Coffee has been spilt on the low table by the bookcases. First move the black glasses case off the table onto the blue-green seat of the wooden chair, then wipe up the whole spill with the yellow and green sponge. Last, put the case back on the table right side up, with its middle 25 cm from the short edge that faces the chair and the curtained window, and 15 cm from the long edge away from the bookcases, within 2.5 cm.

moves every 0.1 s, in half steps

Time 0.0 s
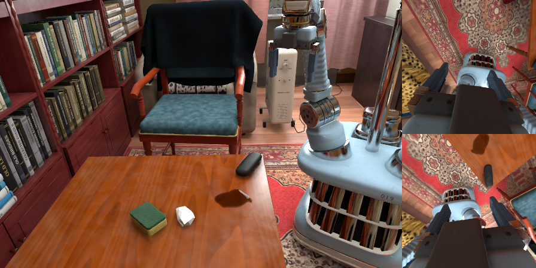C528 R556565447500600500418500557094e588543511 L639564389500600500418500557094e693545434

R500502502 L500502502
R498514504
R493532511
R484556518
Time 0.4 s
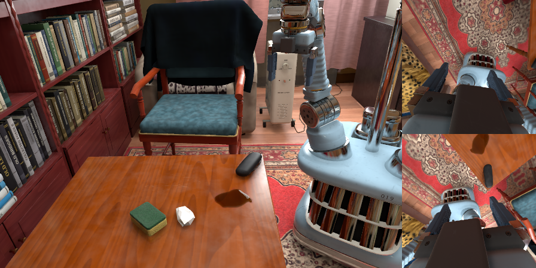C528 R555568448500600500418500557094e587543513 L639564389500600500418500557094e693545434

R475578525500498500500
R471592530
R471594530498498500500
R473592529498498500500
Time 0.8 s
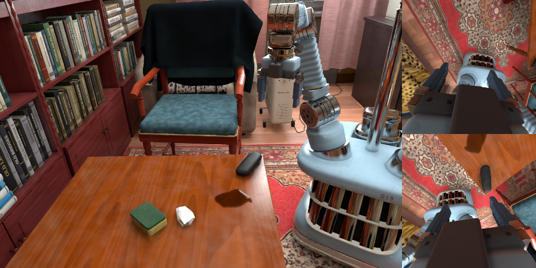C528 R549587454500600500417500556094e583544524 L639564389500600500418500557094e693545434

R473594529500498500497
R471594530500498500500
R471594530
R471592530498498502500
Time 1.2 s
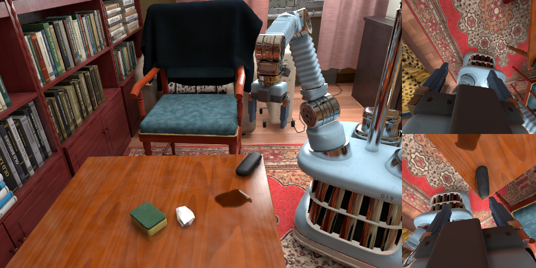C528 R543607460501600500417500555091e580545530 L639564389500600500418500557094e693545434

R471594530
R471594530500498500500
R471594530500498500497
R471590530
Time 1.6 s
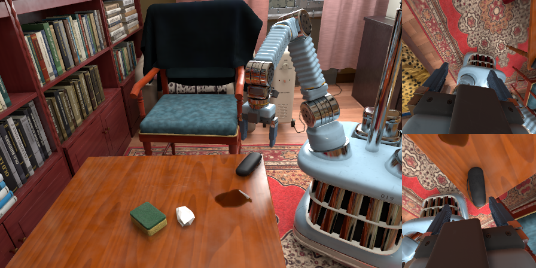C528 R537626465500600500416500554088e579545530 L639564389500600500418500557094e693545434

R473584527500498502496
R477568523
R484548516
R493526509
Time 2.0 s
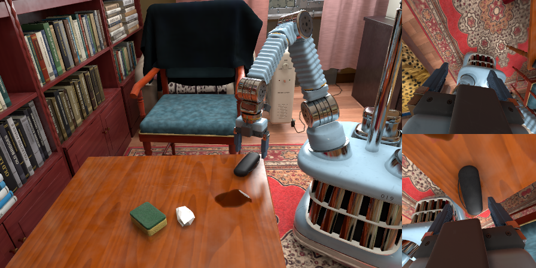C528 R533639470500600500415500553086e578545525 L639564389500600500418500557094e693545434

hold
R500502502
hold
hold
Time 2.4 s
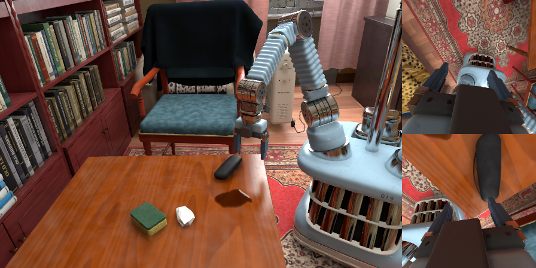C528 R532639470500600500415500553086e578545525 L639564389500600500418500557094e693545434

hold
hold
hold
R475502491500502500500
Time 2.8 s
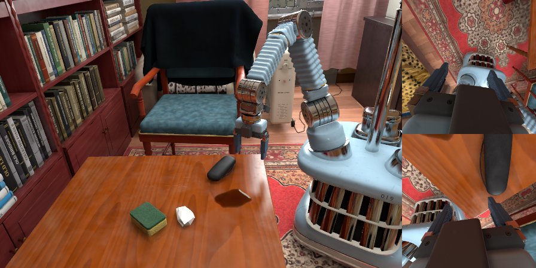C528 R532639470500600500415500553086e578545525 L639564389500600500418500557094e693545434

R448504482500504500503e500502432
R420508471500506500500 L502502500
R410508468498506500500
R421508475498506500500
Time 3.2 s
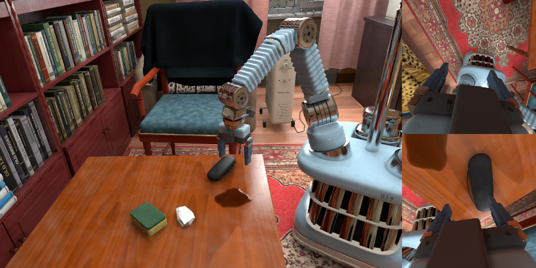C528 R516640464501600500418500557089e576548508 L639564389500600500418500557094e693545434

R441504481
R471502489
hold
hold
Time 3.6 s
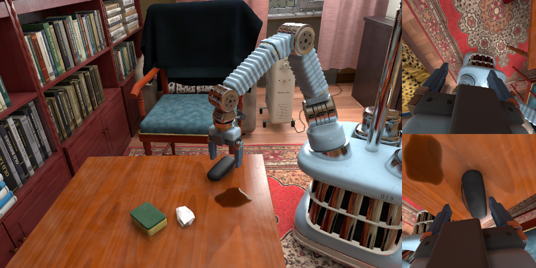C528 R510641462500600500418500557089e572551501 L639564389500600500418500557094e693545434

hold
hold
R495504509500498500500
R488508516500496500496
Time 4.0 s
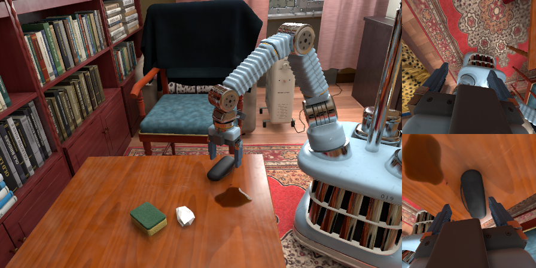C528 R510641463500600500418500557089e572551502 L639564389500600500418500557094e693545434

R486518516500494500500
R489526511500494500496
R493536509
R498538504
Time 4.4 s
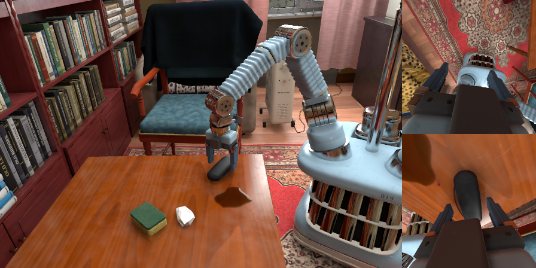C528 R507647465501600500416501554081e570552501 L639564389500600500418500557094e693545434

R500532502
R502522500
R500512500
R500504500500500502497
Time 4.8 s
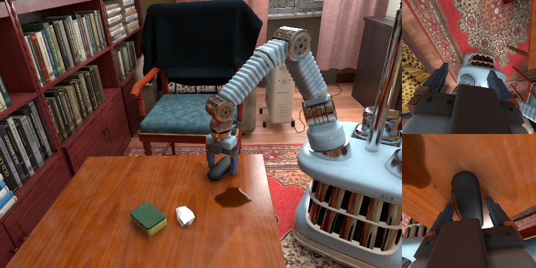C528 R507651465500600500416500554081e568553499 L639564389500600500418500557094e693545434

hold
R502500502500500500500
hold
hold
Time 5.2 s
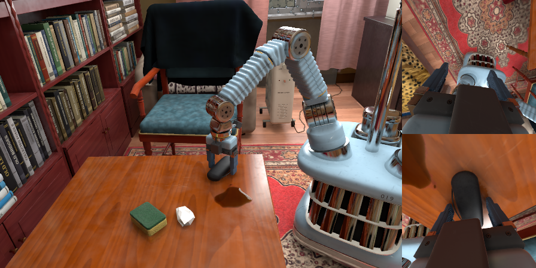C528 R507651465500600500416500554078e568553499 L639564389500600500418500557094e693545434

hold
R500504500500500500493
R500508500500500500468
hold
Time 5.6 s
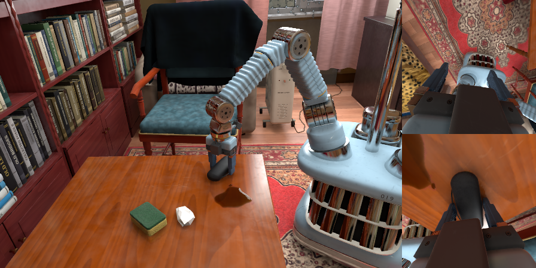C528 R507652465500600500416500554057e568553499 L639564389500600500418500557094e693545434

hold
hold
hold
hold
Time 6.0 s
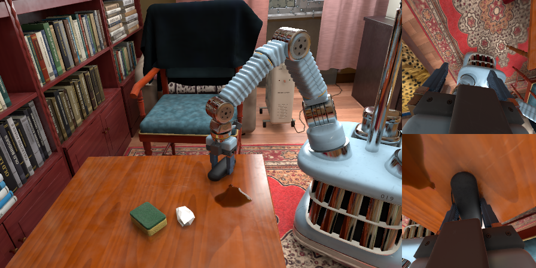C528 R507652465500600500416500554052e568554498 L639564389500600500418500557094e693545434

R502478502500500500494
R501456506
R501442524500502502500
R500446548504502502500
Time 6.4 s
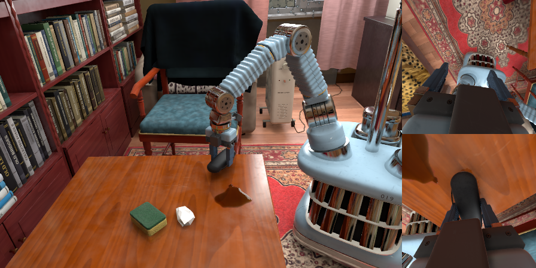C528 R507643468499600500416499555052e570551503 L639564389500600500418500557094e693545434

R500458581506504503500
R498472603506506503500
R498482615504506503500
R498488617504506502500
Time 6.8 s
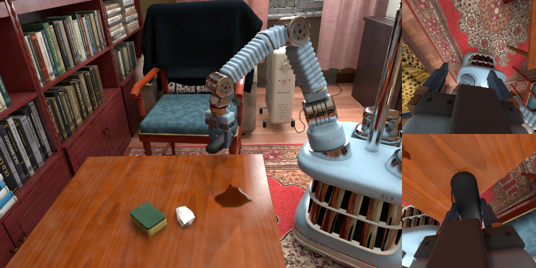C528 R507637489497600504418496558052e573547518 L639564389500600500418500557094e693545434

R498492617502506502500
R498494617500504500500
R498496617496504500500
R498498615494504501500
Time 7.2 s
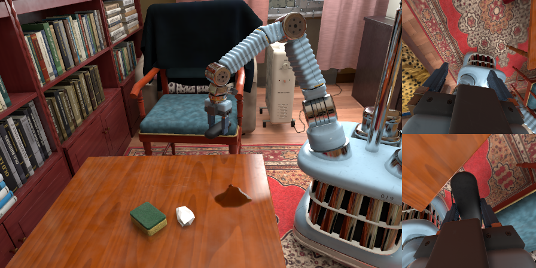C528 R506636513497600502420496560052e576548537 L639564389500600500418500557094e693545434

R500502615494504501500e521514588
R500506615494502501500e520516580
R498510615494502501500e520518568
R498512615494502501500
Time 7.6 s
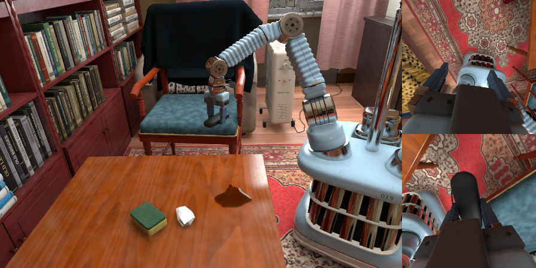C528 R506637534497600498421499562052e580551553 L639564389500600500418500557094e693545434

R497514611496502500500
R497516613498502502500
R497520613500502502500e505522546
R495522611500502500500
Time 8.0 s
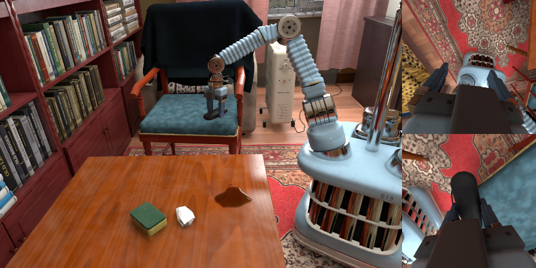C528 R505641560496600495422500563052e582555563 L639564389500600500418500557094e693545434

R493528614502502498500
R493530612504502498500
R493532608506502497500
R491532598508502497500
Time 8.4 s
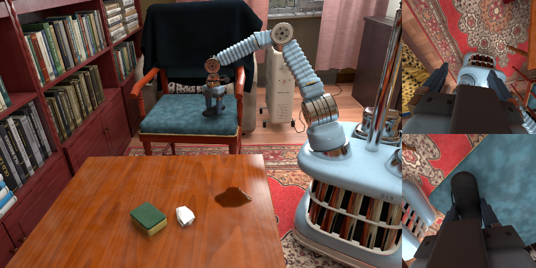C528 R504647582499600497423501564052e580563574 L639564389500600500418500557094e693545434

R492526571506502497500
R496516547504502500500
R497506523
hold
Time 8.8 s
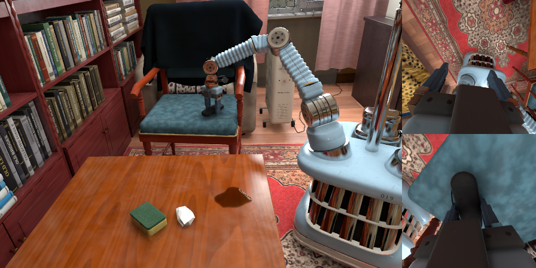C528 R503650591500600499424500565052e578569578 L639564389500600500418500557094e693545434

hold
hold
R502502500
R502506500
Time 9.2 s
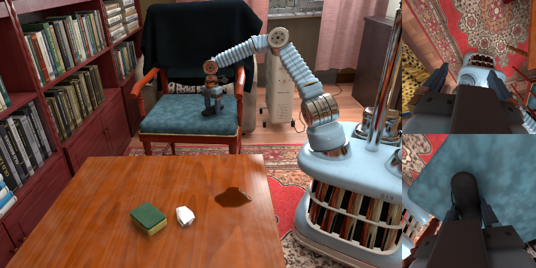C528 R503651591500600500424500565052e578569578 L639564389500600500418500557094e693545434

R502510500
R500512500
R500512500
R502512500
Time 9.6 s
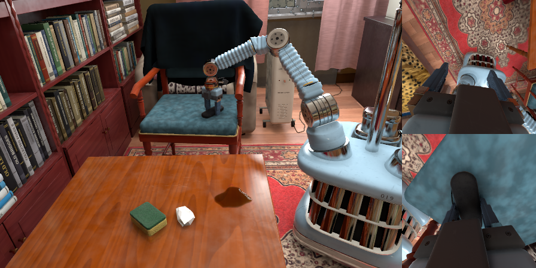C528 R502653591500600500424500564052e578569579 L639564389500600500418500557094e693545434

R502512500
R502500500
hold
hold
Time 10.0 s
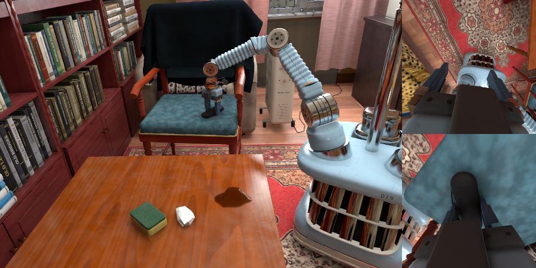C528 R502653591500600500424500565052e578570579 L639564389500600500418500557094e693545434

hold
hold
hold
R502500500500500500525
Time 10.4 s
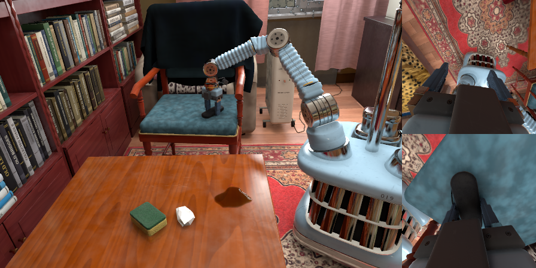C528 R502653591500600500424500565052e578570579 L639564389500600500418500557094e693545434

hold
hold
hold
hold
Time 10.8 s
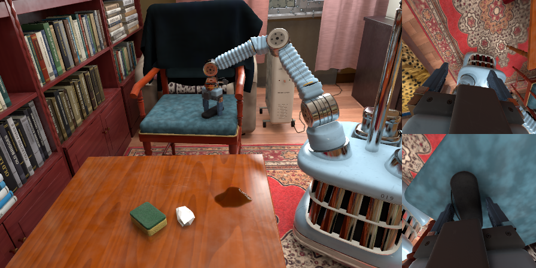C528 R503653591500600500424500565077e578569579 L639564389500600500418500557094e693545434

hold
R500482500
R500462496
R496444482502496502500
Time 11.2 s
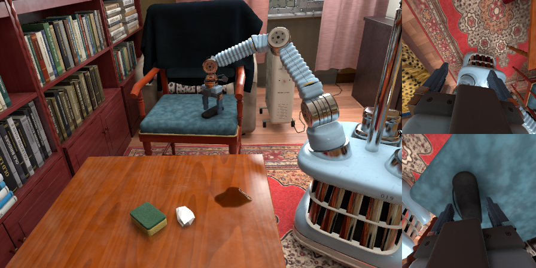C528 R502648590500600500424500564077e578568578 L639564389500600500418500557094e693545434

R492436465504492503500
R485440437507488505500
R480452416511484507500
R476460402511480509500
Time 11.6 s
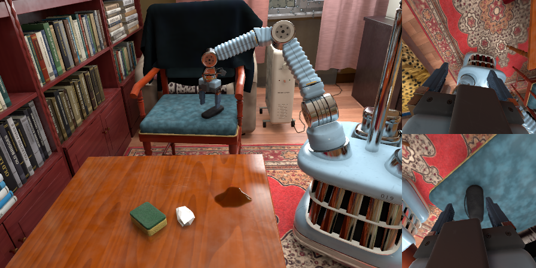C528 R499636576495600506418493556077e579560569 L639564389500600500418500557094e693545434

R474464398511480509500
R472466399513480510500
R472470397513480510500
R474472398513480510500
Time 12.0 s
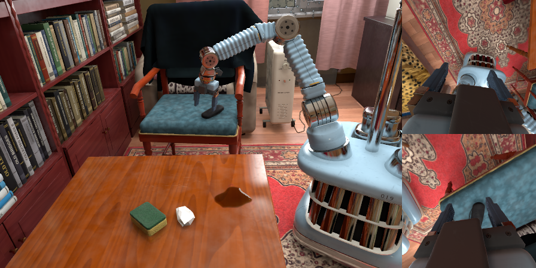C528 R493629555487598514411482543077e578553556 L639564389500600500418500557094e693545434

R474474396513478510500
R473476394513478510500
R473476394511478511500
R473478392510478513500
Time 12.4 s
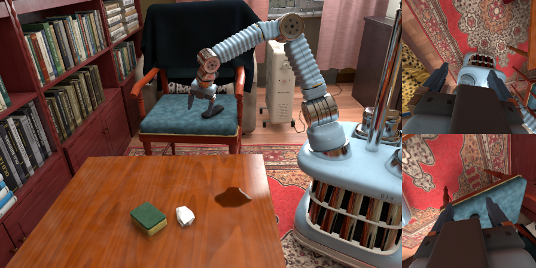C528 R487624533477595520408472527077e576549541 L639564389500600500418500557094e693545434

R473480392508476513500
R473482388508474513500
R473486392506474513500
R471490391504474514500
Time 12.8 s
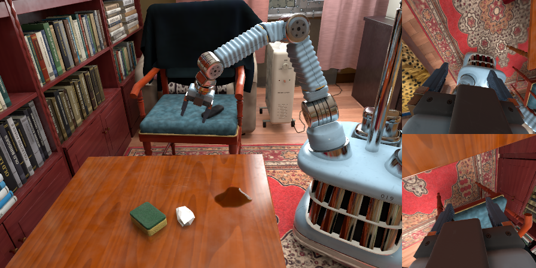C528 R481621511465592520408463508077e575546524 L639564389500600500418500557094e693545434

R469494391501474512496
R467496389501472512500e493508424
R467500389499472512495
R465504389499472510500
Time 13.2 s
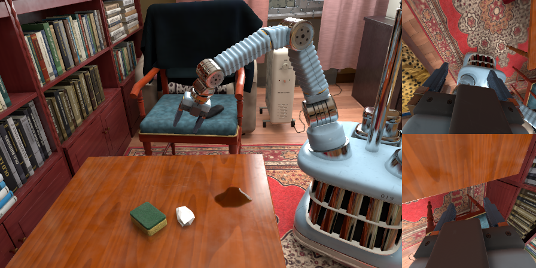C528 R474620487455588513411456490068e574548509 L639564389500600500418500557094e693545434

R463508390497472510495
R461510392497472510500
R461510392495472511495
R461512392495472511500
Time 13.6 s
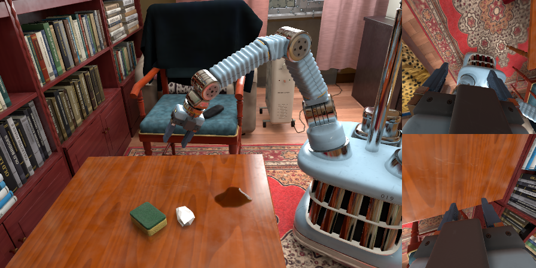C528 R466622465448585502418450474058e568554497 L639564389500600500418500557094e693545434

R463514392493470511492
R463516390493470513500
R463516392493470513491
R463518392491470513500
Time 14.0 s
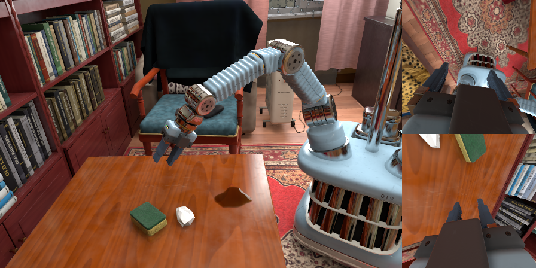C528 R458626442442581487429443459041e562561489 L639564389500600500418500557094e693545434

R463520392490470513490
R465520391490470513500
R467518391488470514491
R469520393488470516500
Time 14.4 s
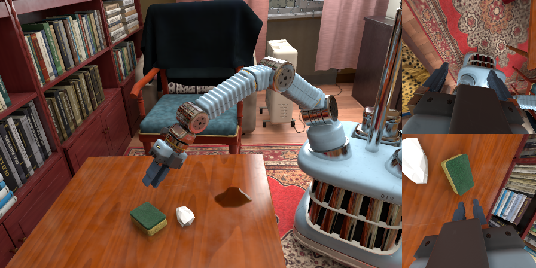C528 R451631419440574469443434450022e553573482 L639564389500600500418500557094e693545434

R472518403488474516497
R481514428490480513500
R489506455491486509500
R493500479
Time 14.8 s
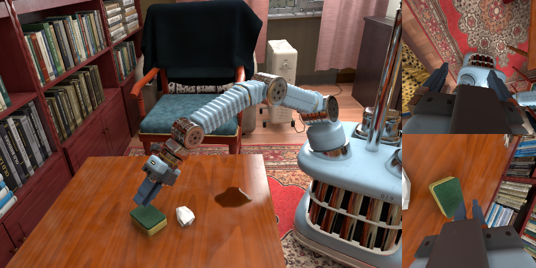C528 R448634406440568457455427448019e547584478 L639564389500600500418500557094e693545434

hold
hold
hold
hold
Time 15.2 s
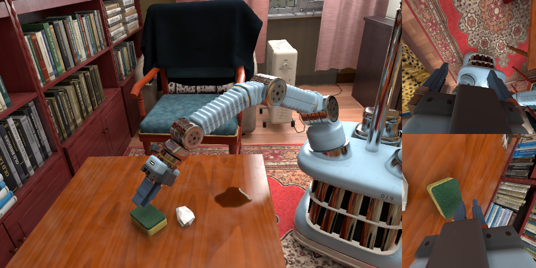C528 R447634405440567457455427448019e546585478 L639564389500600500418500557094e693545434

R502500500
R504500500
hold
hold
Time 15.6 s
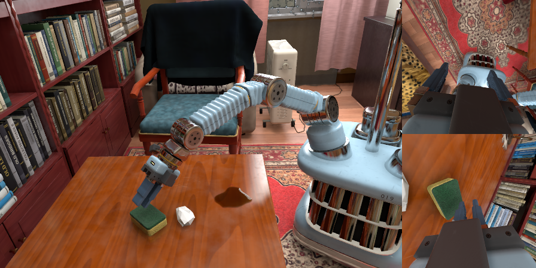C528 R447634405440567457455427448019e547585478 L639564389500600500418500557094e693545434

hold
R502510500
R502522498
R498536496
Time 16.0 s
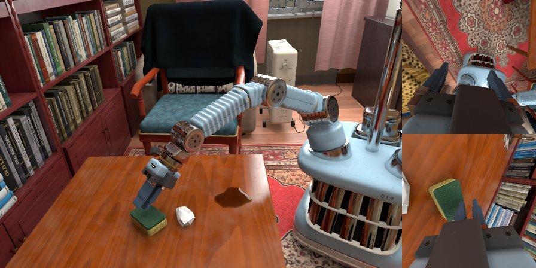C528 R447636405440567457455427448019e546585478 L639564389500600500418500557094e693545434

R495540495
R495536495
R498526498
R502518514502500496500e500504498
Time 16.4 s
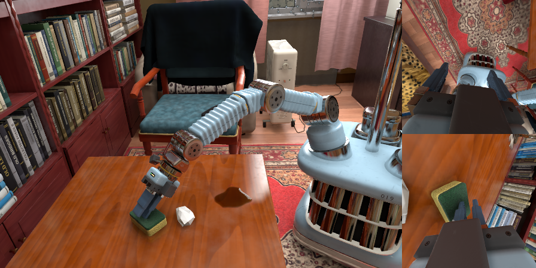C528 R446642404440567457455427448018e545589477 L639564389500600500418500557094e693545434

R508512533507500489500e499492508
R513508557514500482500
R517508577517500476500
R518508584519500474500
